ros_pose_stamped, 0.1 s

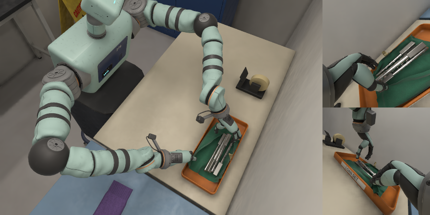R 582 -147 56, 20 51 -84, 86 32 40, 0, tips 9 41 104, 17 37 104, 1 43 108. L 660 -13 65, 0 -5 -100, -100 -1 0, 54, tips 12 -6 105, 18 -73 105, 3 -74 105. Base. Camera 654 -457 883, -28 44 -85, 85 52 -1
right_pose: {position: {x: 0.5818, y: -0.1467, z: 0.0557}, orientation: {x: -0.510, y: -0.811, z: -0.282, w: 0.055}}
right_gripper: {position: 0.0000}
right_thumb: {thumb_x: 0.0092, thumb_y: 0.0409, thumb_z: 0.1039}
right_index: {index_x: 0.0170, index_y: 0.0370, index_z: 0.1035}
right_middle: {middle_x: 0.0006, middle_y: 0.0434, middle_z: 0.1077}
left_pose: {position: {x: 0.6599, y: -0.0135, z: 0.0655}, orientation: {x: 0.709, y: -0.705, z: 0.017, w: 0.018}}
left_gripper: {position: 0.0544}
left_thumb: {thumb_x: 0.0122, thumb_y: -0.0063, thumb_z: 0.1046}
left_index: {index_x: 0.0179, index_y: -0.0731, index_z: 0.1054}
left_middle: {middle_x: 0.0032, middle_y: -0.0736, middle_z: 0.1053}
base: {forward: 0.0000, left: 0.0000, turn_left: 0.000}

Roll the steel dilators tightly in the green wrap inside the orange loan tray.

right_pose: {position: {x: 0.5805, y: -0.1479, z: 0.0555}, orientation: {x: -0.501, y: -0.804, z: -0.315, w: 0.049}}
right_thumb: {thumb_x: 0.0144, thumb_y: 0.0562, thumb_z: 0.0978}
right_index: {index_x: 0.0162, index_y: 0.0282, index_z: 0.0991}
right_middle: {middle_x: 0.0039, middle_y: 0.0322, middle_z: 0.1017}
left_pose: {position: {x: 0.6562, y: -0.0311, z: 0.0849}, orientation: {x: 0.705, y: -0.708, z: 0.038, w: 0.024}}
left_gripper: {position: 0.0806}
left_thumb: {thumb_x: 0.0132, thumb_y: 0.0106, thumb_z: 0.1036}
left_index: {index_x: 0.0179, index_y: -0.0871, index_z: 0.1054}
left_middle: {middle_x: 0.0032, middle_y: -0.0896, middle_z: 0.1053}
